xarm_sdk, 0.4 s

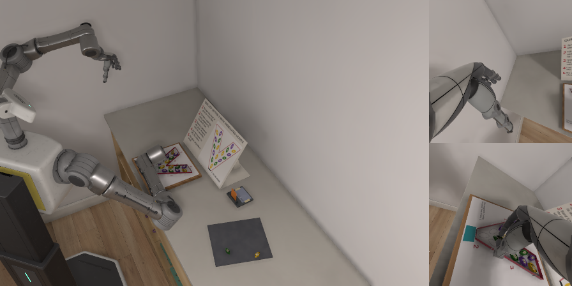R 526 -314 53, -1 0 -100, 93 36 0, 1, tips 18 38 123, 19 63 123, 7 47 74, -10 44 66. L 671 -54 493, 0 0 -100, -100 0 0, 104, tips 9 10 133, 25 -112 135, 6 -113 135, -11 -113 131. Base. Camera -747 -995 1547, 70 20 -68, 29 -96 1
right.set_servo_cartesian([526.2, -313.9, 53.1, -179.8, -0.3, 111.1])
right.set_gripper_position(9)
right.move_thumb(17.5, 37.6, 122.6)
right.move_index(18.9, 62.7, 123.0)
right.move_middle(7.2, 47.2, 74.1)
right.move_ring(-10.4, 44.4, 65.9)
left.set_servo_cartesian([671.1, -53.9, 492.8, 179.9, 0.1, -90.0])
left.set_gripper_position(850)
left.move_thumb(8.8, 9.9, 133.1)
left.move_index(24.9, -112.5, 134.8)
left.move_middle(6.5, -112.6, 135.3)
left.move_ring(-11.4, -113.2, 131.3)
base.move(0.0, 0.0, 0.0)

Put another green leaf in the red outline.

right.set_servo_cartesian([526.6, -314.2, 46.7, -180.3, -0.3, 111.0])
right.set_gripper_position(0)
right.move_thumb(17.4, 40.0, 121.1)
right.move_index(19.7, 60.0, 121.8)
right.move_middle(7.2, 47.2, 74.0)
right.move_ring(-10.4, 44.5, 65.9)
left.set_servo_cartesian([671.8, -53.6, 492.4, 179.9, 0.1, -90.0])
